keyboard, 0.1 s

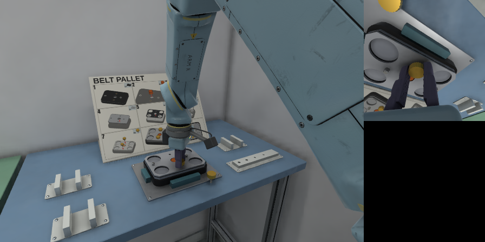R -5 300 479, 0 100 0, -31 0 -95, 23. Base. Camera 361, 0 34 94, 100 -1 0

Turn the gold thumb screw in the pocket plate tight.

> a2 w2 e12 x23
